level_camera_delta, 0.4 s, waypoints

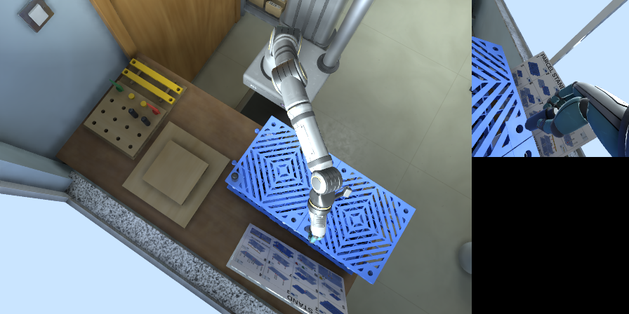R 234 958 -11, -1 99 -10, -8 -10 -99, 17, tips 13 24 104, 18 53 105, 3 55 105. Base. Camera 1264, 0 98 22, 100 1 0

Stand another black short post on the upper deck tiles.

R501510498499499500485t501513496i499492498m501495498
